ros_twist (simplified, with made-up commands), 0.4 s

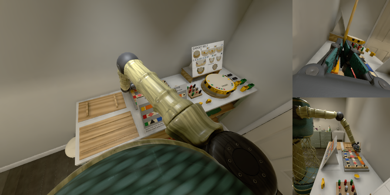R 827 -411 127, -9 -99 7, -100 9 1, 7. Base. Head -27 50. Camera 118 -35 818, 58 -29 -76, -45 -89 0

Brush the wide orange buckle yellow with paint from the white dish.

twist: {linear: {x: 0.007, y: 0.000, z: 0.000}, angular: {x: 0.00, y: 0.00, z: 0.00}}
gripper: {position: 0.000}
cmd_vel: {linear: {x: 0.000, y: 0.000}, angular: {z: 0.000}}
head: {pan: 0.00, tilt: 0.00}
